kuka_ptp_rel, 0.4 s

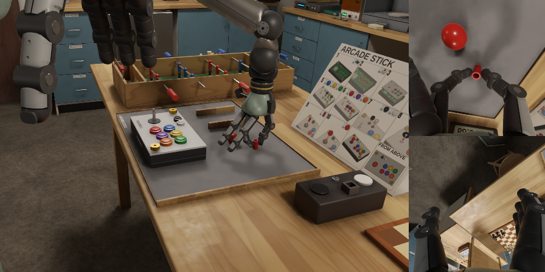R joints -39 139 48 111 -73 32 61, 493 -265 417, 0 0 -100, 0 100 0, 126, tips 0 -75 145, 23 74 147, 0 74 147, -23 74 147. L joints 70 43 -97 56 -65 0 -31, 584 412 37, -1 -1 -100, 70 71 -2, 13, tips 0 16 145, 23 -101 130, 0 -15 146, -23 -103 129. Torso joints 852. Base. Camera 655 -545 507, -20 88 -44, 97 23 2

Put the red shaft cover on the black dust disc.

R: PTP_REL {A1 0.04, A2 -0.05, A3 0.02, A4 0.09, A5 -0.01, A6 -0.01, A7 0.05}
L: PTP_REL {A1 3.95, A2 4.09, A3 1.81, A4 7.46, A5 -5.13, A6 -1.47, A7 2.72}
L: GRIP(0.0)
L: SET_thumb({thumb_x 0.0, thumb_y -3.4, thumb_z -1.6})
L: SET_index({index_x 0.0, index_y 3.6, index_z 3.0})
L: SET_middle({middle_x 0.0, middle_y 6.8, middle_z -2.9})
L: SET_ring({ring_x 0.0, ring_y 2.3, ring_z 2.1})
